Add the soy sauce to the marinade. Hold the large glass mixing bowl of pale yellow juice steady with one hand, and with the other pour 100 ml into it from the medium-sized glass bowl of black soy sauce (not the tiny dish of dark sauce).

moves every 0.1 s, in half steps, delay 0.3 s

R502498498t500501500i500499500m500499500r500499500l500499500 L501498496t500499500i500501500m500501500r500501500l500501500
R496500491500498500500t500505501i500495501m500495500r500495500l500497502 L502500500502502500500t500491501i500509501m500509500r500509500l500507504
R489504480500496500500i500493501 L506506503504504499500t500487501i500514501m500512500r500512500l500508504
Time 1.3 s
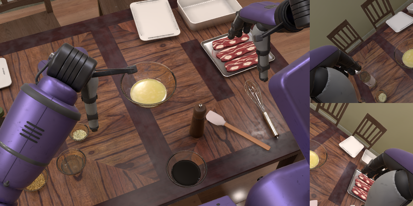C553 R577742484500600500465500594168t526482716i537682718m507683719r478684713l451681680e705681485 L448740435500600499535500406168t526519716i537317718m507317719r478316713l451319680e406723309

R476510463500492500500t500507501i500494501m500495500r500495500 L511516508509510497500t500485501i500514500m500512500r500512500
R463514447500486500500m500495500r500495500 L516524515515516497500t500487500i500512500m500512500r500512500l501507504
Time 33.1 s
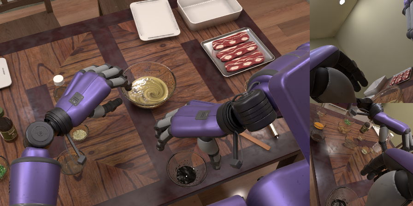C553 R527782413502600503409500541159t526489718i537674720m507675719r478675713l452671685e647726475 L471777468547567557457574448035t526448718i537387720m507388719r478386713l452383691e428776294

hold
hold
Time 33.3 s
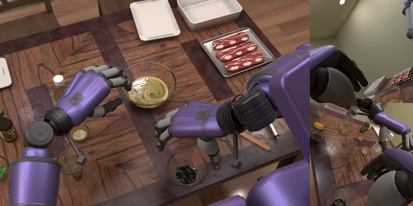C553 R527782413502600503409500541159t526489718i537674720m507675719r478675713l452671685e647726475 L471777468547567557457574448035t526448718i537387720m507388719r478386713l452383691e428776294

hold
hold
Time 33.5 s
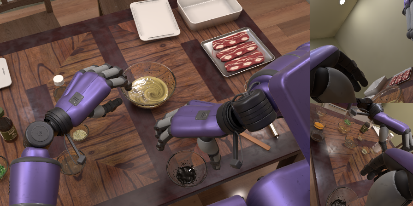C553 R527782413502600503409500541159t526489718i537674720m507675719r478675713l452671685e647726475 L471777468547567557457574448035t526448718i537387720m507388719r478386713l452383691e428776294

hold
hold
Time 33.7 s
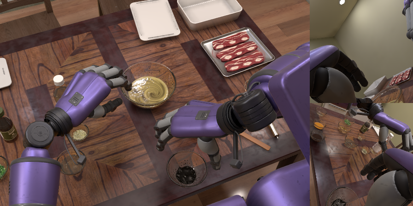C553 R527782413502600503409500541159t526489718i537674720m507675719r478675713l452671685e647726475 L471777468547567557457574448035t526448718i537387720m507388719r478386713l452383691e428776294

hold
hold
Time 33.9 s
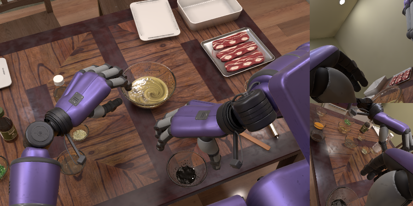C553 R527782413502600503409500541159t526489718i537674720m507675719r478675713l452671685e647726475 L471777468547567557457574448035t526448718i537387720m507388719r478386713l452383691e428776294

hold
hold
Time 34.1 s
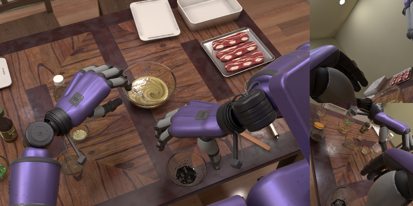C553 R527782413502600503409500541159t526489718i537674720m507675719r478675713l452671685e647726475 L471777468547567557457574448035t526448718i537387720m507388719r478386713l452383691e428776294

hold
hold
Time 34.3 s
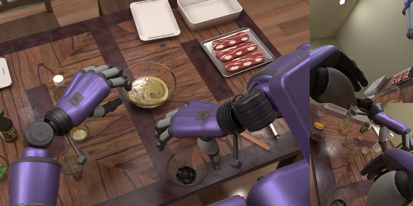C553 R527782413502600503409500541159t526489718i537674720m507675719r478675713l452671685e647726475 L471777468547567557457574448035t526448718i537387720m507388719r478386713l452383691e428776294

hold
hold
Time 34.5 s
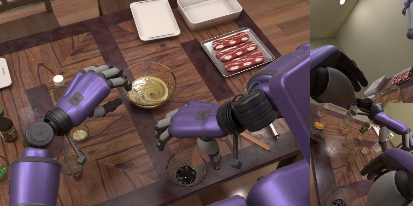C553 R527782413502600503409500541159t526489718i537674720m507675719r478675713l452671685e647726475 L471777468547567557457574448035t526448718i537387720m507388719r478386713l452383691e428776294

hold
hold
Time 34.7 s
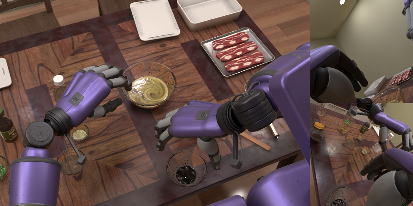C553 R527782413502600503409500541159t526489718i537674720m507675719r478675713l452671685e647726475 L471777468547567557457574448035t526448718i537387720m507388719r478386713l452383691e428776294

hold
hold
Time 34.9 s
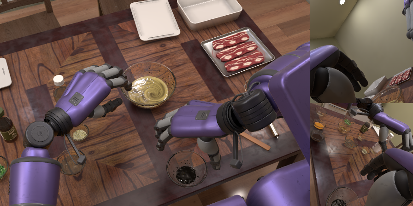C553 R527782413502600503409500541159t526489718i537674720m507675719r478675713l452671685e647726475 L471777468547567557457574448035t526448718i537387720m507388719r478386713l452383691e428776294

hold
hold
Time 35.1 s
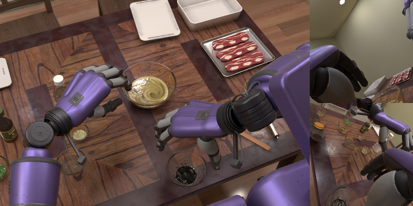C553 R527782413502600503409500541159t526489718i537674720m507675719r478675713l452671685e647726475 L471777468547567557457574448035t526448718i537387720m507388719r478386713l452383691e428776294

hold
hold
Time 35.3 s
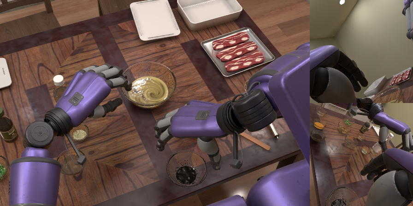C553 R527782413502600503409500541159t526489718i537674720m507675719r478675713l452671685e647726475 L471777468547567557457574448035t526448718i537387720m507388719r478386713l452383691e428776294

hold
hold
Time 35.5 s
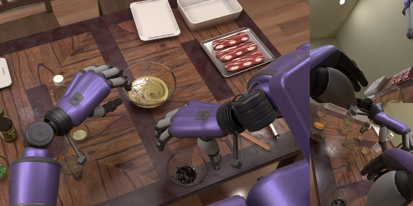C553 R527782413502600503409500541159t526489718i537674720m507675719r478675713l452671685e647726475 L471777468547567557457574448035t526448718i537387720m507388719r478386713l452383691e428776294

hold
hold
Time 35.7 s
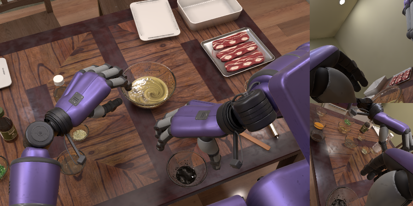C553 R527782413502600503409500541159t526489718i537674720m507675719r478675713l452671685e647726475 L471777468547567557457574448035t526448718i537387720m507388719r478386713l452383691e428776294

done
